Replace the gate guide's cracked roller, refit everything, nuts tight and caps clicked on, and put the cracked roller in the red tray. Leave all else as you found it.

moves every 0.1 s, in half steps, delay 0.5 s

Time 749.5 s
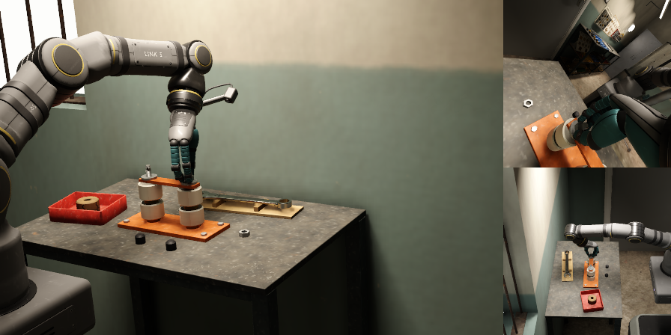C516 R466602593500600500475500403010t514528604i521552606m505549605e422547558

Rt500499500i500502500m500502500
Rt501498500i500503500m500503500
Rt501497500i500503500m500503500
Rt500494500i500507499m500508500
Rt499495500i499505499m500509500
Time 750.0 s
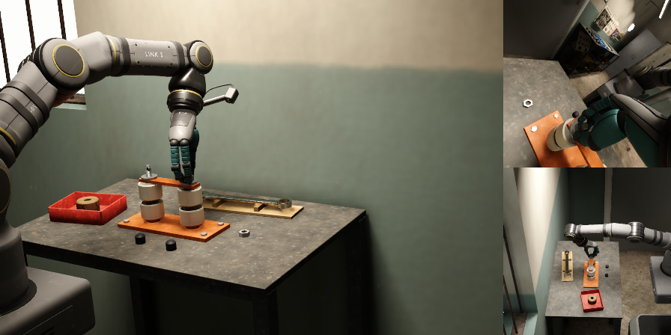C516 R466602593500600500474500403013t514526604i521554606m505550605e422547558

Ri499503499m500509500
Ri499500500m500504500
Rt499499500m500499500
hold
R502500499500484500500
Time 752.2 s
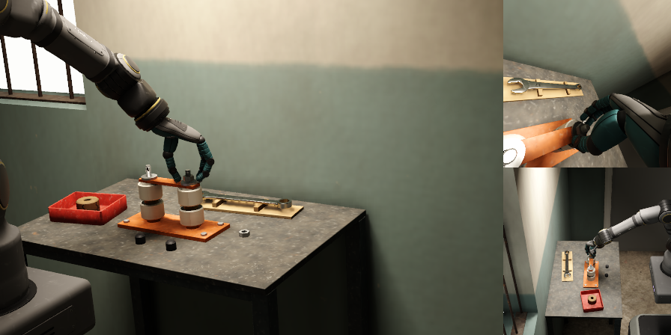C516 R467603593499600499598501520026t513520604i520559605m505559605e405515529

R504498502500424500500
R503498500500422500500
R502498503503408500500
R501498502503388500500
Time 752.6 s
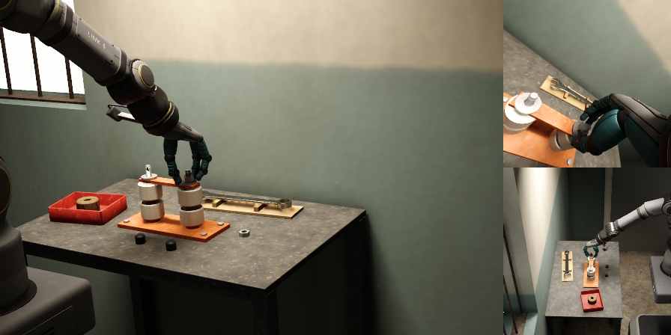C516 R466603593499600499568501573026t513520604i520559605m505559605e413512519

R501498502503370500500e600542498
R503498500501362502500
R503500500500358500500
R503500498500358500500
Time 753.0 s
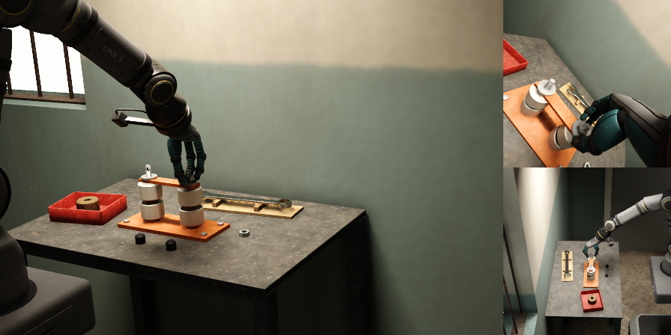C516 R467603593500600498537501593026t513520604i520559605m505559605e419513516

R502502499500358500500
R500502497498360501500
R502502499498360501500
R502500499497360500500
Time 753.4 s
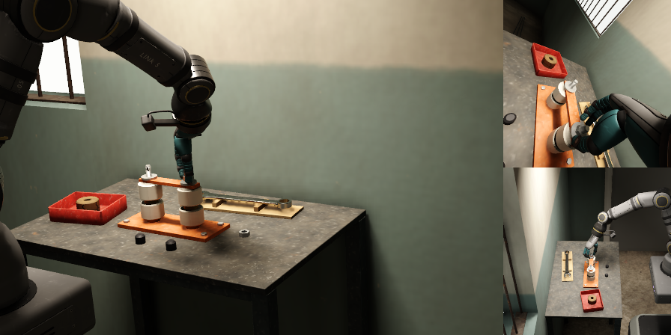C516 R466602593500600500462500592026t513520604i520559605m505559605e437522517

R502500499499360498500
R499498498499360498500
R497498500497388500500
R498496501497432500500
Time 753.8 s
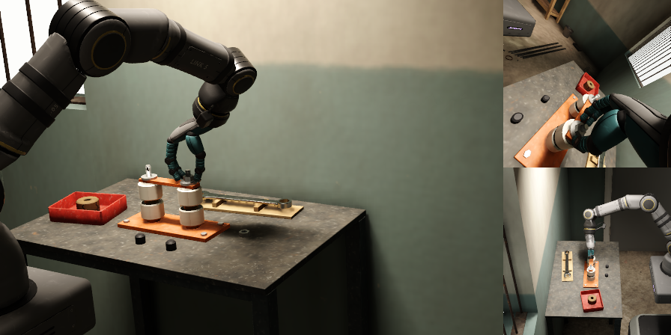C516 R467602593501600501411500545026t513520604i520559605m505559605e447532524

R500498500
R500498500500492500500
hold
hold
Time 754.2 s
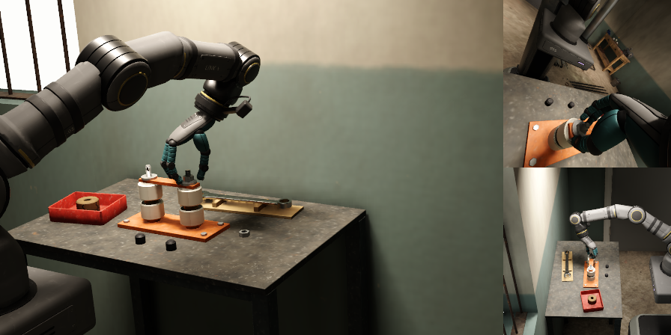C516 R467603593500600501405501468026t513520604i520559605m505559605e449547539

Rt500502500i500497500m500497500
Rt500508500i500491500m500492500
Rt500503500i500497500m500498500
Rt500506499i500498499m500498499
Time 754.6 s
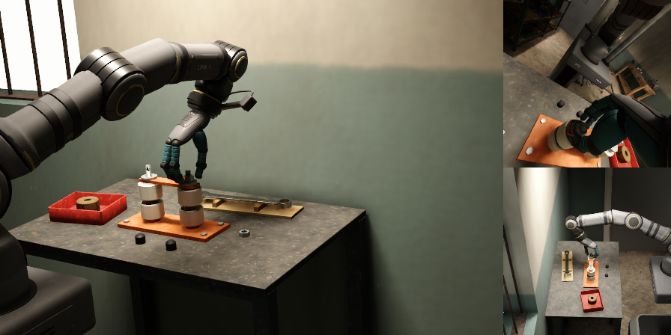C516 R467602593500600500419500441026t513520604i520559605m505559605e446551544

Rt501509497i499497498m500497498
Rt501512497i499494498m500494498
R502500499500510500500t500508498i499496499m500495499
R502500499500548500500
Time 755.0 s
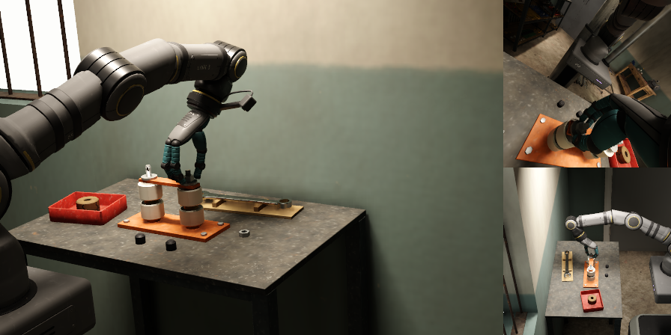C516 R467602593500600500419500441019t513524604i520555606m505555605e446551544

R502500499500592500500
R502500499500624500500
R500498500500638500500t502509497i500495499m500494497
R502498499501642502500t503510497
R499498498501642502500t503511497i499495499m500493498
